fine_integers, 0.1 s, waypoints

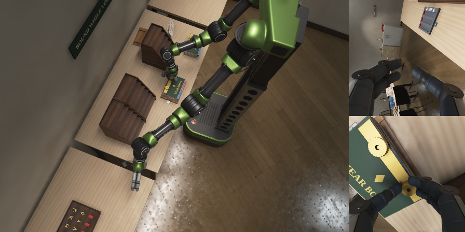R 423 138 85, 0 0 -100, 87 -50 0, 15, tips 0 -16 144, 12 10 144, -12 21 147. L 359 924 300, -19 91 -37, 13 -35 -93, 18, tips 0 18 146, 12 -17 147, -12 -17 147. Base. Camera 225 1012 1723, 5 -35 -94, -94 -33 7
42325,13765,8526,-27196,-15704,-76,1511,0,-1642,14382,1151,1042,14442,-1152,2116,14672,35911,92431,29969,-19373,-2562,996,1780,0,1782,14580,1151,-1699,14688,-1152,-1717,14669,0,0,0

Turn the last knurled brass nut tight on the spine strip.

42216,13536,8343,-27215,-15554,-75,2273,0,-2077,14382,1151,1559,14432,-1152,2554,14668,35834,92311,30046,-19376,-2436,997,1825,0,1792,14595,1151,-1742,14655,-1151,-1790,14577,63,-6,-3
